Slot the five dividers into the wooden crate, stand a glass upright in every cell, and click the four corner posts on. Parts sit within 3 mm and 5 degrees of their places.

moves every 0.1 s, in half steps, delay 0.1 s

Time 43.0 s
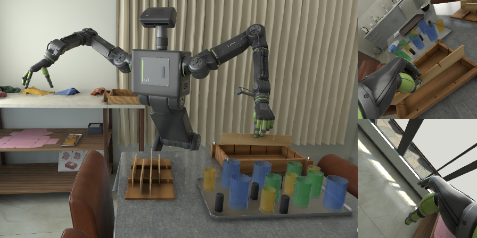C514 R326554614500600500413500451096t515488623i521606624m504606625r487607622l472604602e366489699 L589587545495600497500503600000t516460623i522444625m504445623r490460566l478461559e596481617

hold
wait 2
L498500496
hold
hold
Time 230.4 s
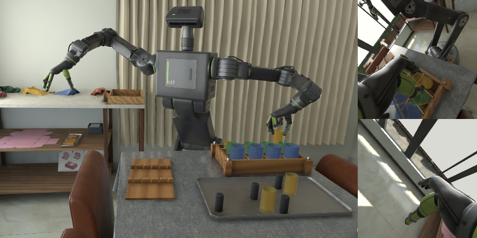C514 R360554596500600500413500451096t515488623i521606624m504606625r487607622l472604602e400488681 L615587556499600500593501464034t515479624i524431626m506431625r490458556l478458551e639530615

L499542497
L498536499e499510497
L500526500
L500518500
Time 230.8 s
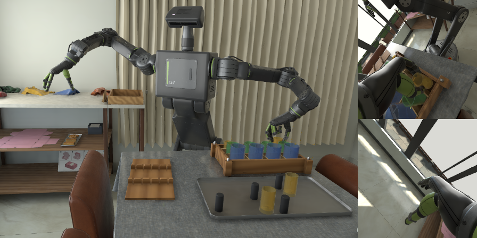C514 R360554596500600500413500451096t515488623i521606624m504606625r487607622l472604602e400488681 L615596556500600500593500464034t515479624i524431626m506431625r490458556l478458551e639531614

L498508499
L499502497
L499500497
hold
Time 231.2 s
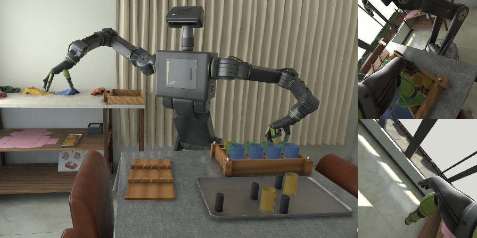C514 R360554596500600500413500451096t515488623i521606624m504606625r487607622l472604602e400488681 L615599556500600500593500464034t515479624i524431626m506431625r490458556l478458551e639531613

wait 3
L499500497
hold
hold
Lt501491499i499505499m500504499
Lt501500500i500501500m500501500
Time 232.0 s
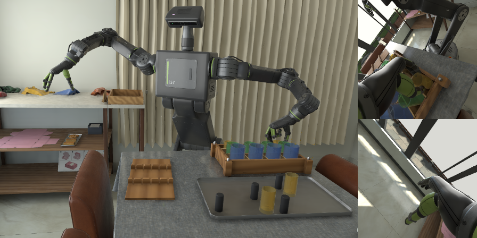C514 R360554596500600500413500451096t515488623i521606624m504606625r487607622l472604602e400488681 L615599556500600500593500464034t515479624i524431626m506431625r490458556l478458551e639531613

Lt500502500i500498500m500498500
L498496499t500504500i500496500m500496500
L500482500t500508500i500489500m500489500r500501502l500501501
L499466497500496500500r501503503l500500503
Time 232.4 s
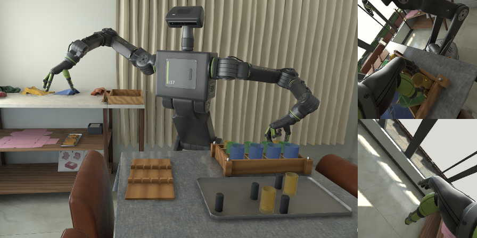C514 R360554596500600500413500451096t515488623i521606624m504606625r487607622l472604602e400488681 L615598556500600500593500464041t515483625i524427626m506428626r490458556l478458551e639531613

L497450486500484500500t500502500r500501506l501502505
L492444469500474500500i500499500r500500504l500501503
L487454439502468501500r500500503l501502503
L481468407502466501500r500500502l501501503e508500439
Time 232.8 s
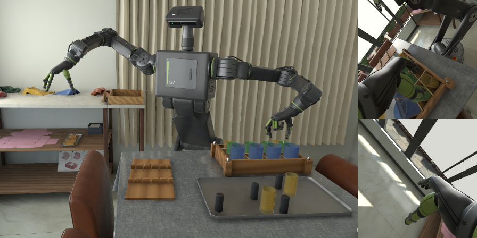C514 R360554597500600500413500451096t515488623i521606624m504606625r487607622l472604602e400488681 L614588551500600500597500477053t515487625i524419626m506419626r490460562l478460556e639530615

L478480386500466500500r500500502e507502419
L476488378500468500500r500500502l500500502e503498414
L474494377500468500500r500500502
L474498377498468499500
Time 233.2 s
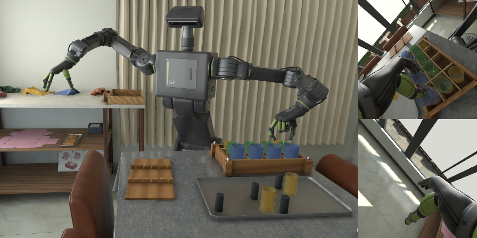C514 R360554596500600500413500451096t515488623i521606624m504606625r487607622l472604602e400488681 L610584527500600501600500502053t515487625i524420626m506419626r490460565l479461559e640529598

L474502377498466499500
L476502378498466499500
L477504376498468499500
L476508378498468499500
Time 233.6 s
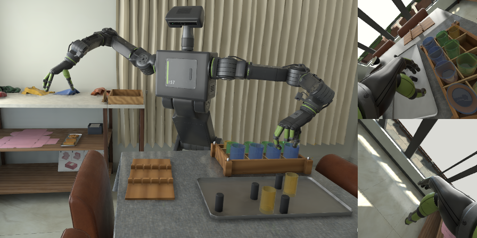C514 R360554596500600500413500451096t515488623i521606624m504606625r487607622l472604602e400488681 L605584501500600501596500527053t515487625i524420626m506419626r490460565l479461559e637525578

L477512388498466499500
L481516400498466499500
L486522418497466498500
L489526436497468498500
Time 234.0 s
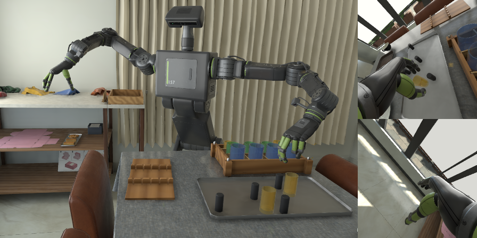C514 R360554596500600500413500451096t515488623i521606624m504606625r487607622l472604602e400488681 L600587477500600502587499549053t515487625i524420626m506419626r490460565l479461559e629522559

L493526460498476499500
L497526479498484499500
L500518493
L501506498
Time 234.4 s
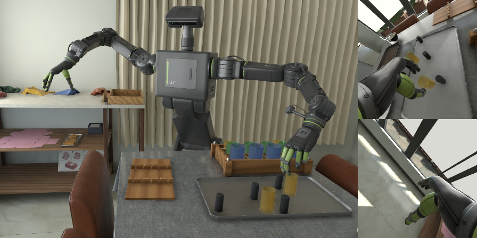C514 R360554596500600500413501451096t515488623i521606624m504606625r487607622l472604602e400488681 L599593469501600501578499563053t515487625i524420626m506419626r490460565l479461559e625522552

hold
L502500501
hold
hold
hold
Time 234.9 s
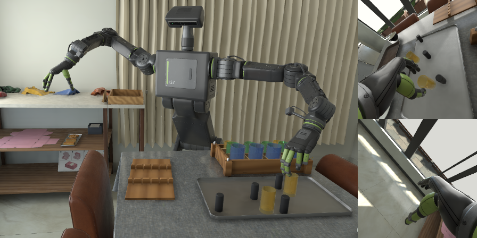C514 R360554596500600500413501451096t515488623i521606624m504606625r487607622l472604602e400488681 L599594469501600500578499563053t515487625i524420626m506419626r490460566l479461559e625523552

L499498502
L499500502
L500510500
L500522500
L500526500
L500524500
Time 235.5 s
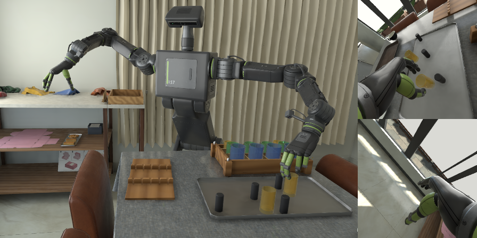C514 R360554596500600500413501451096t515488623i521606624m504606625r487607622l472604602e400488681 L599597469501600500578499563053t515487625i524420626m506419626r490460566l479461559e624523552

L499518502e497498493
L499512502
hold
hold
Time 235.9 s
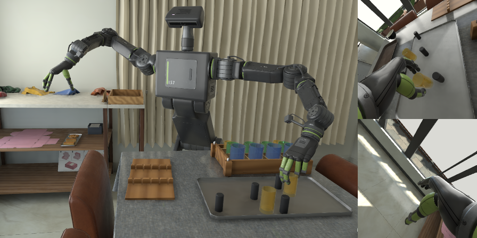C514 R360554596500600500413501451096t515488623i521606624m504606625r487607622l472604602e400489681 L599601469501600500578499563053t515487625i524420626m506419626r490460566l479461559e623524550

hold
hold
hold
L501498503
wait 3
Lt500495500i500506500m500506500
hold
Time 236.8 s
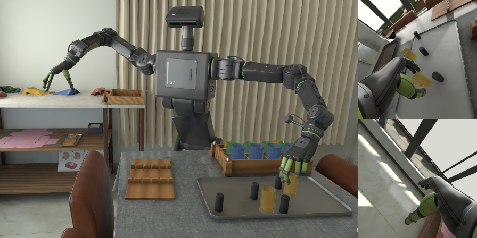C514 R360554596500600500413501451096t515488623i521606624m504606625r487607622l472604602e400488681 L599601469501600500578499563053t515487625i524420626m506419626r490460565l479461559e623524551

Lt500495500i500506500m500506500
Lt500495500i500507500m500506500
Li500507500m500506500
Lt500495500i500507500m500506500
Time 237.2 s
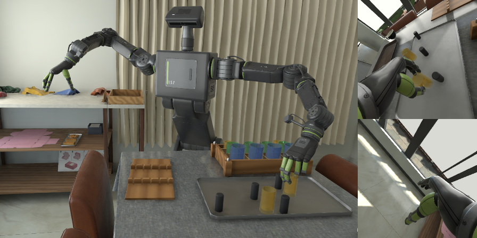C514 R360554596500600500413501451096t515488623i521606624m504606625r487607622l472604602e400488681 L599601469501600500578499563039t515481625i524428626m506427626r490460566l479461559e623524551

Lt500500499i500501499m500506499
Lt501492499i499505499m500503499
Lt501485497i499507498m500504498r500499498l500500498
Lt501484497r500500497l501500497
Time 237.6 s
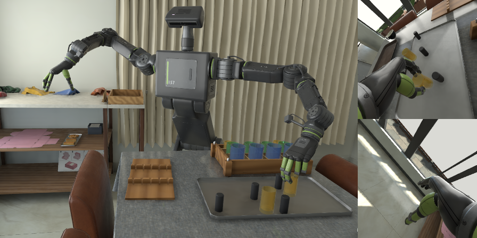C514 R360554596500600500413501451096t515488623i521606624m504606625r487607622l472604602e400488681 L599601469501600500578499563036t515482625i524431626m506432626r490460565l479461559e623524551

L499488502i499507498m500505498r500500497
L499472502i499508498r500500497l501499497
L500450500500504500500r500500497
L501434503500512500500m500506498r500500497l500500498
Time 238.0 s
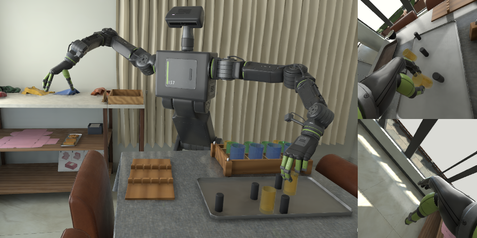C514 R360554596500600500413501451096t515488623i521606624m504606625r487607622l472604602e400488681 L599598470501600500578499563034t515480624i524431626m506431625r490460562l479461556e624523551

L499420513500518500500t502484497i498509498m500507498r500500497l500500498
L499412535500520500500t502483496i498510497m500508497l500500498
L497418564502520501500t502482496r500499498l500499498
L497434593502522501500
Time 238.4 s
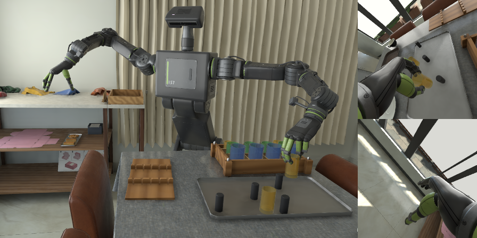C514 R360554596500600501413501451096t515488623i521606624m504606625r487607622l472604602e400488681 L599583473501600500585499553034t515480624i524431626m506431625r490460558l479460553e627521556

L497456612500522500500i499510498l500499499
L496478621500522500500r499499499l500499499
L496490625502522501500e531536596
L495496627504522500500e522544595
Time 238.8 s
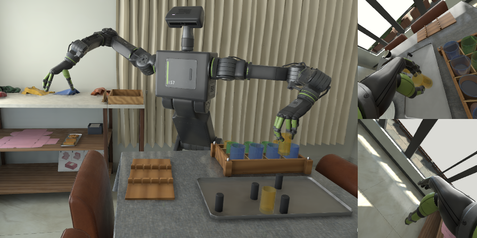C514 R360554596500600500413501451096t515488623i521606624m504606625r487607622l472604602e400488681 L598572495501600499592500539034t515480624i524431626m506431625r490459557l478459552e636524574

L493500626504522500500r500498499e515540595
L494500624502522501500e508532598
L496500625502522501500e501530598
L496500625502522501500e494528598
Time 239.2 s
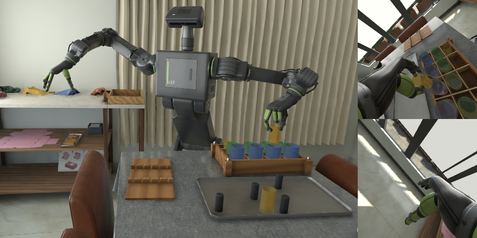C514 R360554596500600500413500451096t515488623i521606624m504606625r487607622l472604602e400488681 L597572522501600500597499524034t515480624i524431626m506431625r490457556l478458551e640533595

L495504618502522501500e487524594
L495510608503522502500e484518585
L494526579504522500500e486512562
L497548541503520499500e491510530
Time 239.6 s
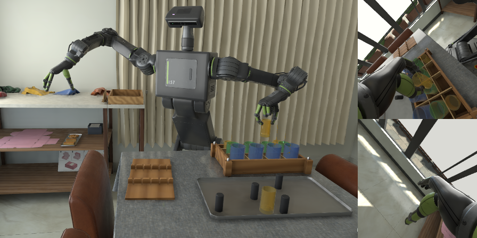C514 R360554597500600500413500451096t515488623i521606624m504606625r487607622l472604602e400488681 L596573547500600499600500508034t515480624i524431626m506431625r490457556l478458551e637538616

L498552511502514501500
L500542500
L500526500
L500512500
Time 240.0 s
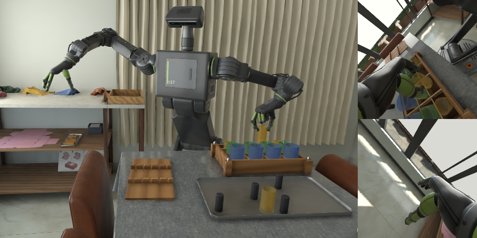C514 R360554596500600500413500451096t515488623i521606624m504606625r487607622l472604602e400488681 L596582553500600500600500498034t515480624i524431626m506431625r490457556l478458551e636540620

hold
L498500499
hold
hold
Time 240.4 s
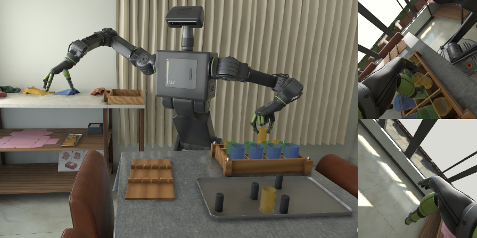C514 R360554597500600500413500451096t515488623i521606624m504606625r487607622l472604602e400488681 L596584553500600500600500498034t515480624i524431626m506431625r490457556l478458551e636540620

hold
hold
hold
L500500496
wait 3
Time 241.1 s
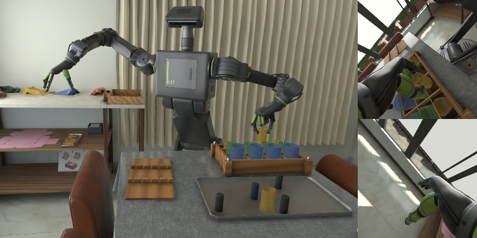C514 R360554596500600500413500451096t515488623i521606624m504606625r487607622l472604602e400488681 L596584553500600500600500498034t515480624i524431626m506431625r490457556l478458551e636540620

L499508497
L502518497502500501500
L502526497
L500530496503500499500
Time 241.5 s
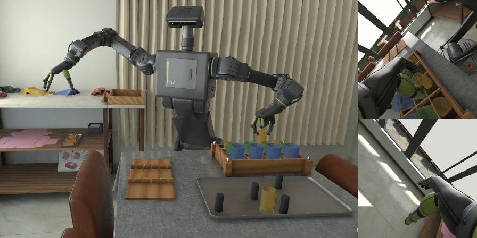C514 R360554596500600500413500451096t515488623i521606624m504606625r487607622l472604602e400488681 L596587553499600501600501498034t515480624i524431626m506431625r490457556l478458551e636540620

L499534497e499508497
L498536499e497512501
L500532500t503482496
L500526500
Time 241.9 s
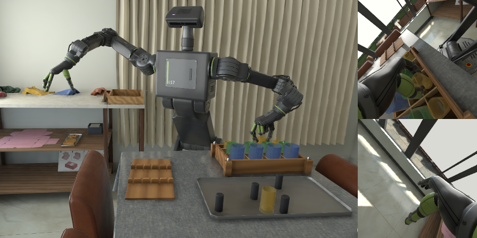C514 R360554596500600500413500451096t515488623i521606624m504606625r487607622l472604602e400488681 L596595553500600502600500498034t515480624i524431626m506431625r490457556l478458551e636541619

L499518497
L499512497
L499506497
hold
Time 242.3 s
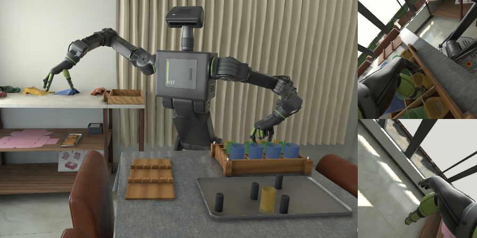C514 R360554596500600500413500451096t515488623i521606624m504606625r487607622l472604602e400488681 L596599553500600502600500498034t516480624i524431626m506431625r490457556l478458551e636542619

L498500499
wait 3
Lt501491499i499505499m500503499
Lt499500500i500501500m500501500
Lt500502500i500498500m500498500
L501496498t500504500i500496500m500496500
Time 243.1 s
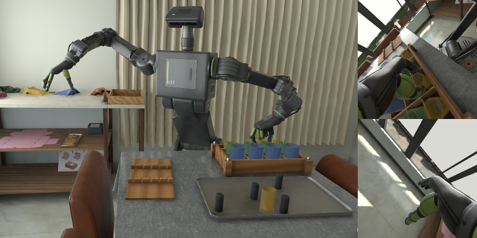C514 R360554596500600500413500451096t515488623i521606624m504606625r487607622l472604602e400488681 L596599553500600502600500498035t516481625i524431626m506431625r490457556l478458551e636542619

L501482498t500508500i500488500m500489500r500501502l500501501
L498466496500496500500t500506500i499490500r500500504l501503503
L495452485500488500500t500502500i499494500m500494500r500501504l501502505
L494446468500478500500i500499500r500503504l500501503e502500489
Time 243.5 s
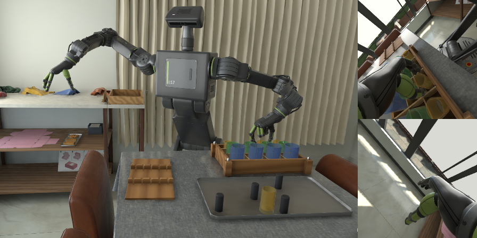C514 R360554596500600500413500451096t515488623i521606624m504606625r487607622l472604602e400488681 L596595552500600502600500500052t515488625i524420626m506421625r490457558l478460552e636541619

L485454438500474500500i500501500r500502504l500500502e509500460
L479468411500474500500r500501505l500500502e515492429
L474480388500474500500e516480405
L472488380500472500500l501500502e510476399
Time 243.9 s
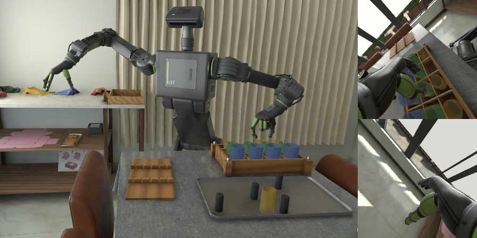C514 R360554597500600500413500451096t515488623i521606624m504606625r487607622l472604602e400489681 L594586540500600502599500517053t515487625i524420626m506419625r490460564l478461556e638540610

L472492380500472500500r500500501e503474400
L472496380497474501500l500500502
L472498380497474501500
L472500380498472499500l500500501
